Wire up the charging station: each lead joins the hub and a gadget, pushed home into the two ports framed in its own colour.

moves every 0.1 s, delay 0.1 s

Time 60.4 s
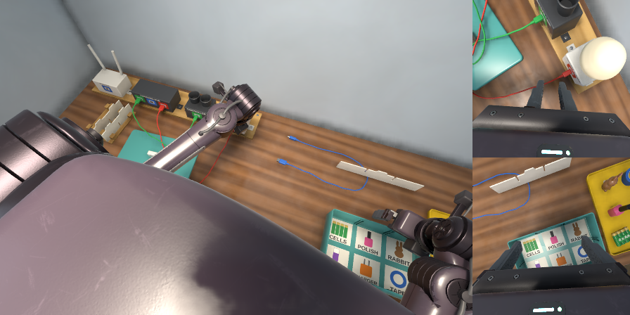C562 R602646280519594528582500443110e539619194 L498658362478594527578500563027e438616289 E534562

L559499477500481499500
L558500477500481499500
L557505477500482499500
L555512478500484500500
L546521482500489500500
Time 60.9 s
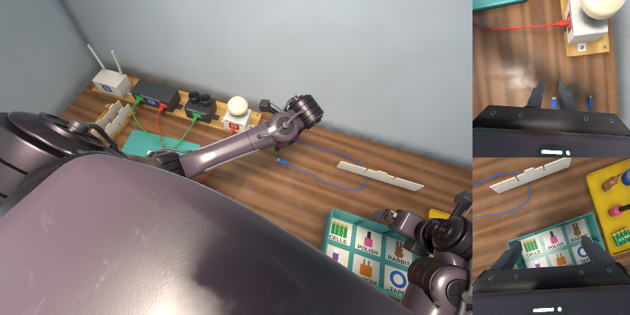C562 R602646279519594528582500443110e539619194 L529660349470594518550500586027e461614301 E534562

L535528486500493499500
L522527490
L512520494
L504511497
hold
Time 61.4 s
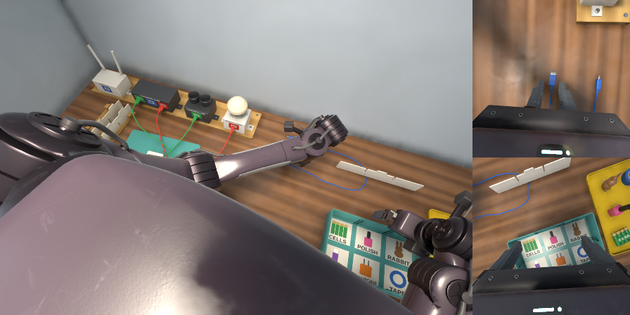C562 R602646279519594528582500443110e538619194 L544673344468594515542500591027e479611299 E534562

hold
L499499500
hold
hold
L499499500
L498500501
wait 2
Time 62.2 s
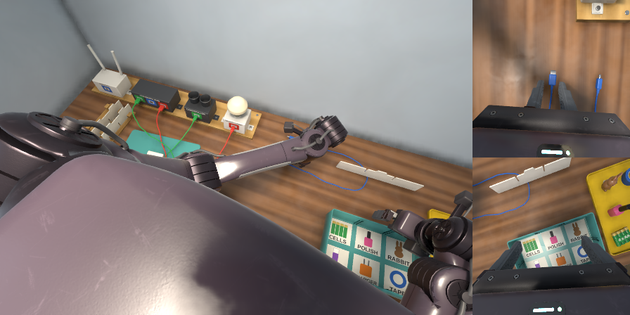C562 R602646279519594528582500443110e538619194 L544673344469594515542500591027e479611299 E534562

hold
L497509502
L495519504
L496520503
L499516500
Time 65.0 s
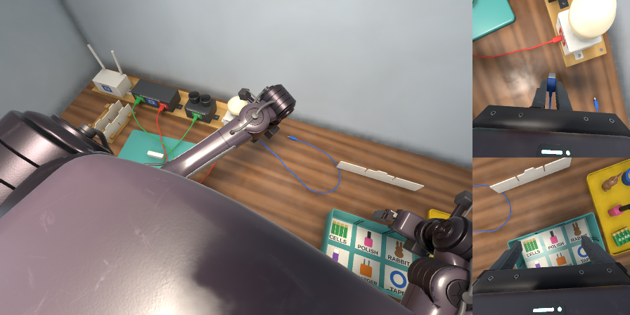C562 R602645279519594528582500443110e539619194 L509657357484597518575500566016e450618289 E534562

L445500519496520497500
L444500519497520498500
L444500518498519499500
L445500518500519500500
L445500519502520501500
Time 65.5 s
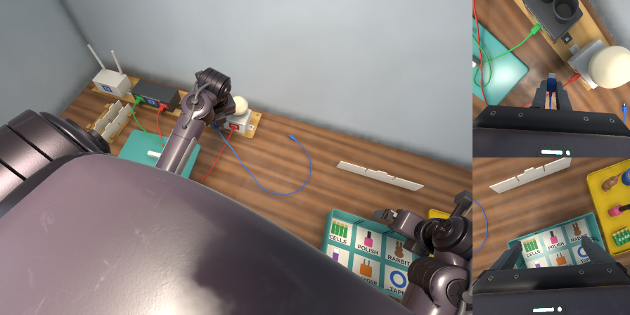C562 R602646279519594528582500443110e539619194 L481657367494598517593499537016e451621276 E534562

L445499519504520502500
L446499519506519502500
L445499518507519501500
L445499518507520501500
L445499519507520501500
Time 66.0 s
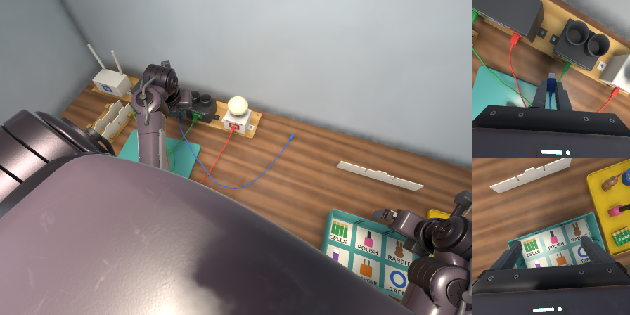C562 R602645280519594528582500443110e539619194 L451657378501596527600499500016e459621275 E534562

L445500519506519500500
L445502518504517500500
L446509517502514500500
L451517516501510500500e464491530
L466524515
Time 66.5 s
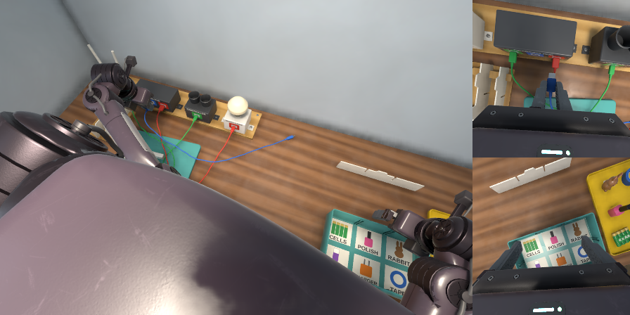C562 R602646279519594528582500443110e539619194 L421660389511594533595500468016e460617294 E534562

L482528513
L495523511501500501500
L502514509
L505508508
L504504505
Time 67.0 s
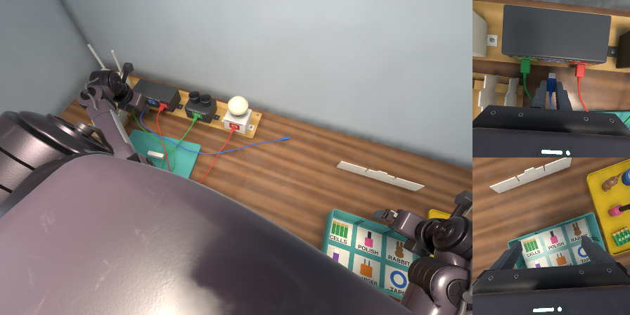C562 R602645279519594528582500443110e539619194 L415672396512594533594500466016e446614299 E534562

L501501502
L500499500
hold
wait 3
L501498498
L502498498
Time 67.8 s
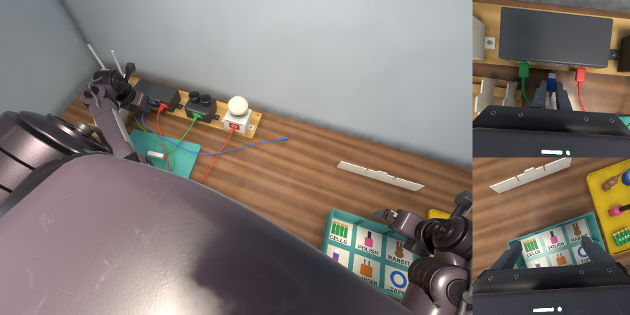C562 R602645279519594528582500443110e539619194 L415673398512594533594500466016e445614300 E534562

hold
hold
hold
L500499503
L501499507
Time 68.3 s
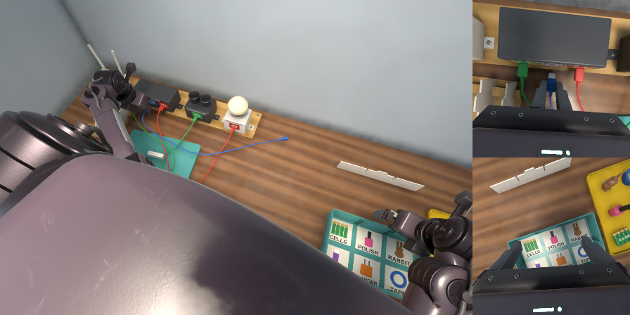C562 R602645279519594528582500443110e539619194 L416673398512594533594500466016e445614300 E534562

L502499506
L502499504
L502498504
L502498504
L503498506
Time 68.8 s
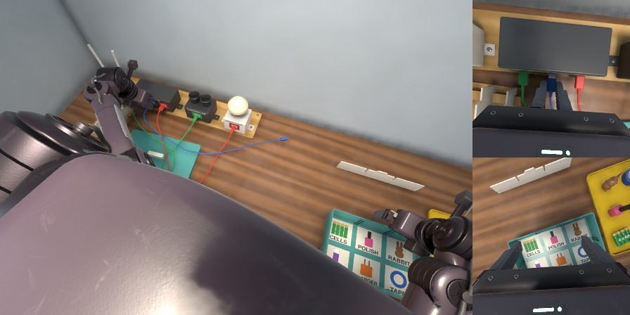C562 R602645279519594528582500443110e539619194 L417673401512594533594500466016e444612303 E534562

L504499508
L504499511
L504499512
L504499512
hold
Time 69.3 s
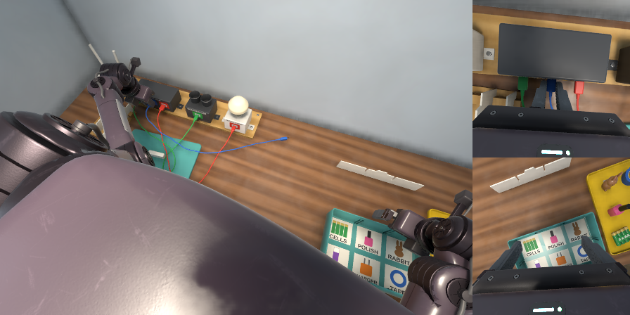C561 R602645280519594529582500443110e540619196 L418673405511594531594500466016e443611306 E534562

hold
L501499504
L499499500
L499499498
L500499498
L500499498
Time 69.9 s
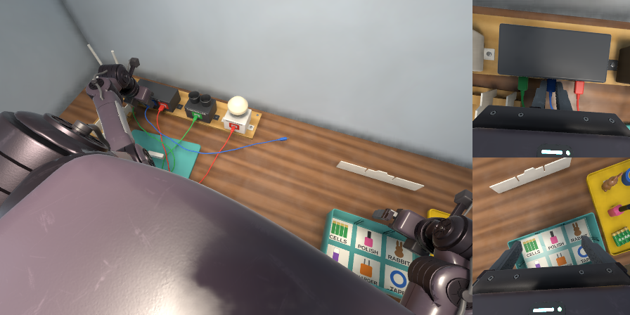C562 R602645280519594528582500443110e540619194 L417673403511594532594500466016e444612304 E534562

hold
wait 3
L500499498500500500511
hold
hold
hold
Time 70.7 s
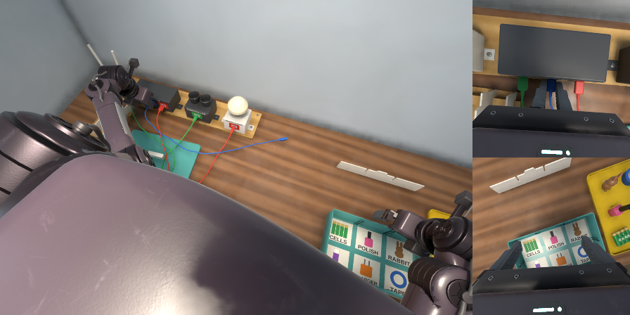C562 R602645279519594528582500443110e539619194 L417673403512594533594500466016e444612303 E534562

L499499497499500500500
L500498498
hold
hold
hold
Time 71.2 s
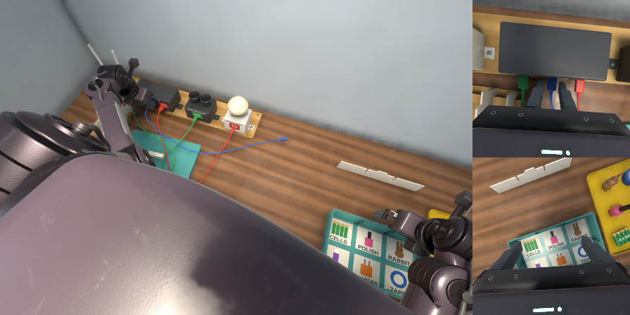C562 R602645279519594528582500443110e539619194 L417673403512594532594500466027e444612304 E534562

hold
Le496498500
Le487497500
Le480495500
Le477493500
Le476491501
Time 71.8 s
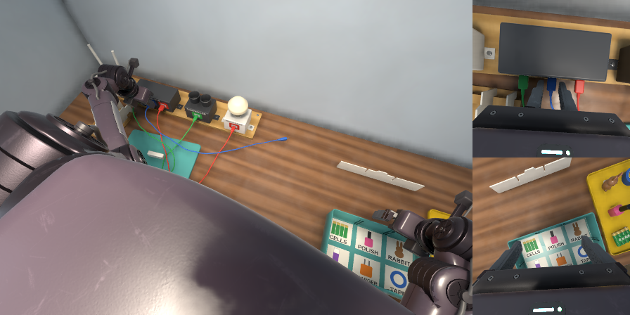C562 R602645279519594528582500443110e539619194 L417673403512594532594500466027e439611303 E534562

Le476490501
Le477489502
Le477487502
Le477486503
Le478485504
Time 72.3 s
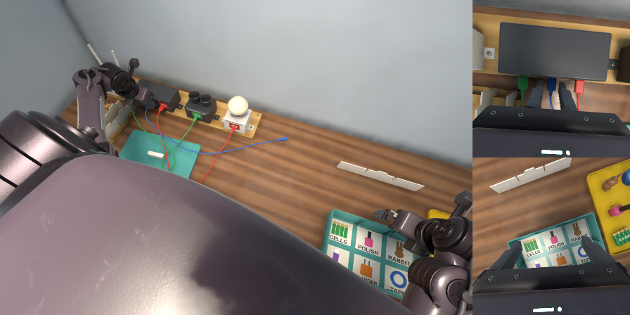C562 R602646279519594528582500443110e539619194 L417673403512594532594500466027e426605303 E534562

Le479483504
Le480482505
Le482482505
Le483481506
Le484480507
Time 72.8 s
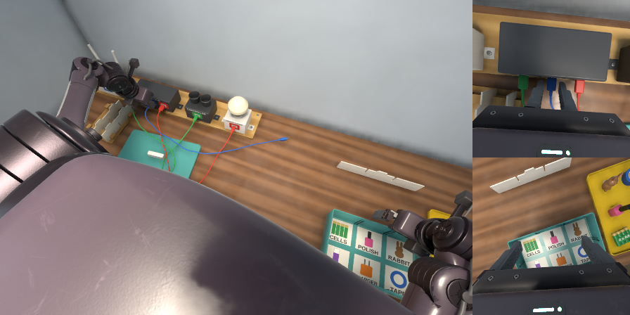C562 R602645279519594528582500443110e539619194 L417673403512594532594500466027e414596305 E534562

Le486479507
Le488479508
L499494497e488480505
L497482492e483481496
L498471484e479483486
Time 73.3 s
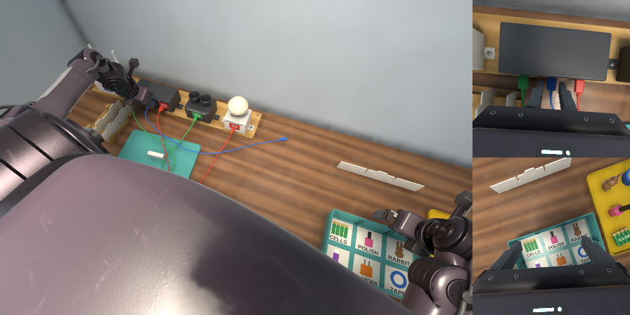C562 R602646279519594528582500443110e539619194 L417672402512594532594500466027e404583307 E534562

L504465474500501500500e477485477
L516468470500503500500
L536481474499506501500
L553494479496509501500
L560499482493512503500
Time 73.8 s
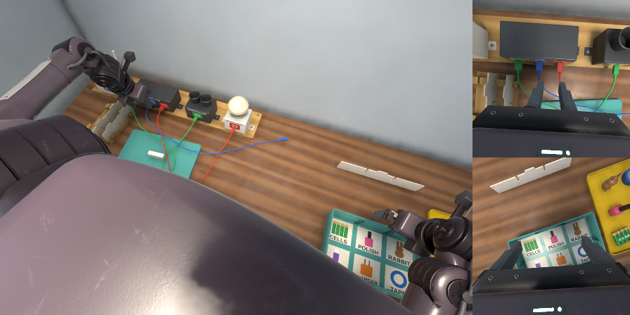C561 R603645280519594529582500443110e540619195 L425658391513594531592500461027e397579299 E534562

L558500483490514505500
L552499483489513506500
L546498484490512507500
L543498484491511506500e531508529
L539498486493510505500e528500528
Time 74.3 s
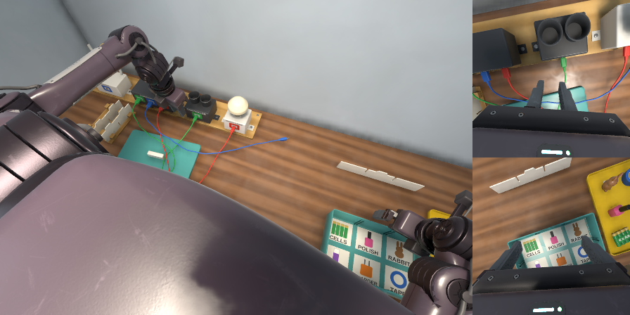C562 R602645279519594528582500443110e539619194 L454658381508599512581501441027e407582313 E534562

L537499488494509505500e525492528
L540499487496510504500e524487528
L549498484497513503500e528489526
L556499481499514500500e529492523
L559499481502514496500e524491518
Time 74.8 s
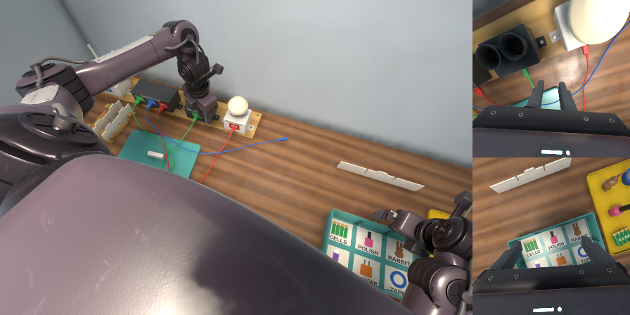C562 R602646279519594528582500443110e539619194 L478658374501600501567500426027e422578327 E534562

L558499481505515493500e518492513
L559499483507515490500e515499507
L560499486507515487500e515507503
L560499493506514486500
L560502498505514488500
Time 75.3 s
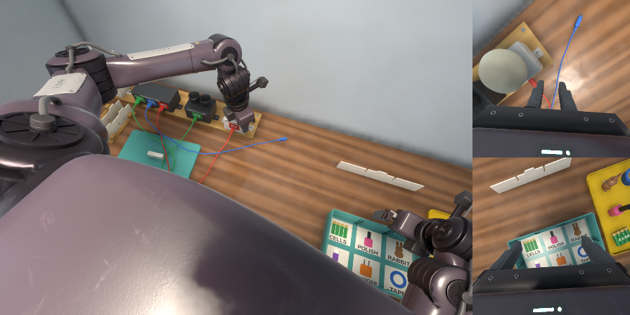C562 R602646279519594528582500443110e539619194 L510658365516598508543500410027e431576334 E534562

L560507503504514491500
L554515505502511493500
L543526505501507496500
L530529504501504499500
L518525501
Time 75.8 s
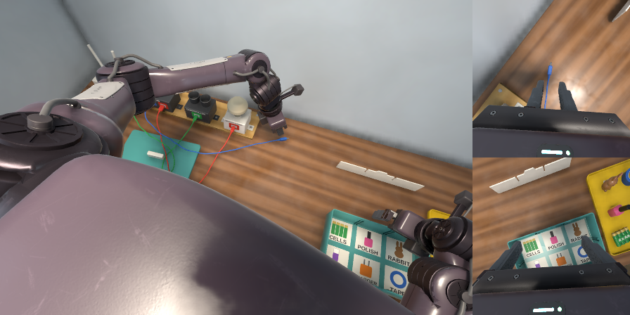C562 R602646279519594528582500443110e539619194 L540665367533594508523500403027e449584334 E534562

L509516500
L502507499500500500500
hold
hold
hold
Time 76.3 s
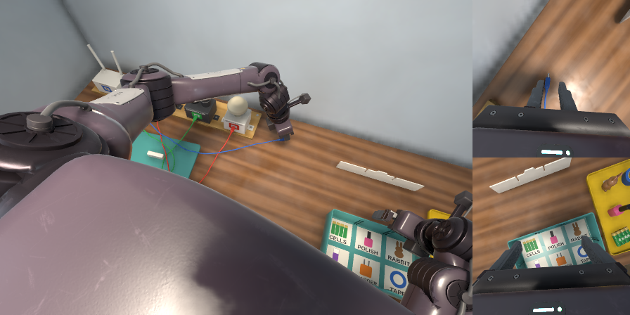C562 R602646279519594528582500443110e539619194 L546673367533594507521500402027e457586333 E534562

hold
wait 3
L498510503500502499500
L498520506500504499500
L499520504500503500500
L500515501
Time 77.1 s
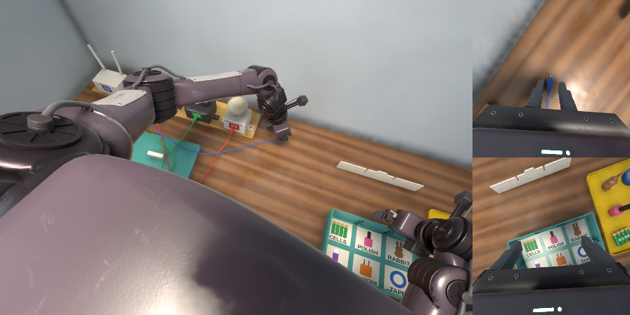C562 R602646279519594528582500443110e539619194 L545678369534594506518500402027e459587333 E534562

L499512499
L500508499
L500503499
hold
hold
